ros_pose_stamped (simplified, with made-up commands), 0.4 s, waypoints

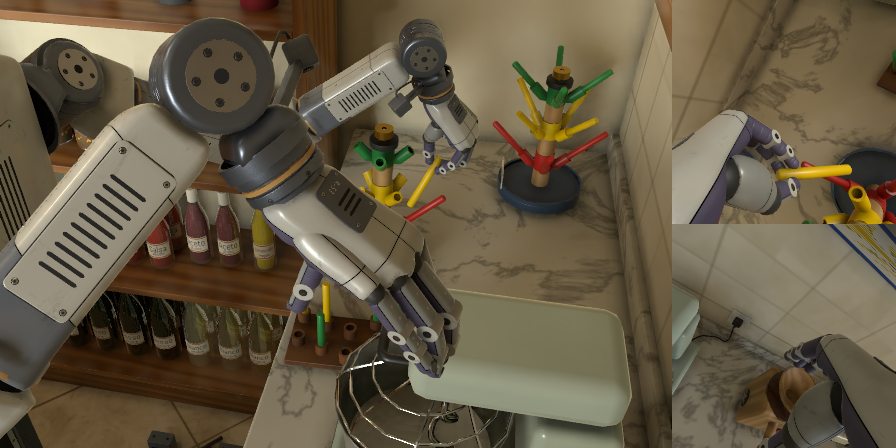R 619 -86 555, 0 0 -100, 100 0 0, 96, tips 15 -12 123, 21 106 124, 4 106 125, -13 107 122, -28 104 102. L 521 576 255, -32 24 -92, -94 7 34, 6, tips 15 -36 124, 24 -56 126, 6 -57 125, -10 -43 56, -22 -42 51. Base. Camera 740 -461 969, -28 72 -63, 93 36 -1
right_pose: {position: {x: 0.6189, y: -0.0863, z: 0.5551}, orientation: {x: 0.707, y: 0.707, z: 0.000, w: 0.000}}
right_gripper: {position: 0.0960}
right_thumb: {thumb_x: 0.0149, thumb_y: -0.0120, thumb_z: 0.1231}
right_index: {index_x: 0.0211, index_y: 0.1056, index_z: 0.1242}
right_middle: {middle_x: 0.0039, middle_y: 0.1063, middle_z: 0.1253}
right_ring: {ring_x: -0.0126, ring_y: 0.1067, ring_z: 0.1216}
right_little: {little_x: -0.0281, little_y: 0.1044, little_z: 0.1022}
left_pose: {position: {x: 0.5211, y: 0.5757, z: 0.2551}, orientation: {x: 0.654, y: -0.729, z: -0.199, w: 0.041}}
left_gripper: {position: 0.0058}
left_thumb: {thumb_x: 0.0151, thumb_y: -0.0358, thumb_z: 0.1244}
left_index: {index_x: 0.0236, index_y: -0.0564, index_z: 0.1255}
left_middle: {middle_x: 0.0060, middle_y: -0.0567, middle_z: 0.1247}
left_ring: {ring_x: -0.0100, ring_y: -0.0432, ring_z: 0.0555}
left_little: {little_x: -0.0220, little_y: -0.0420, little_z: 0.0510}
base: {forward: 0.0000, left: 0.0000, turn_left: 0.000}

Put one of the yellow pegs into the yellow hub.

right_pose: {position: {x: 0.6188, y: -0.0865, z: 0.5551}, orientation: {x: 0.707, y: 0.707, z: 0.000, w: 0.000}}
left_pose: {position: {x: 0.5011, y: 0.6924, z: 0.2635}, orientation: {x: 0.677, y: -0.689, z: -0.190, w: 0.175}}
left_gripper: {position: 0.0000}
left_thumb: {thumb_x: 0.0170, thumb_y: -0.0479, thumb_z: 0.1204}
left_index: {index_x: 0.0223, index_y: -0.0497, index_z: 0.1233}
left_middle: {middle_x: 0.0058, middle_y: -0.0520, middle_z: 0.1224}
left_ring: {ring_x: -0.0102, ring_y: -0.0435, ring_z: 0.0553}
left_little: {little_x: -0.0217, little_y: -0.0421, little_z: 0.0511}
base: {forward: 0.0000, left: -0.0001, turn_left: 0.000}
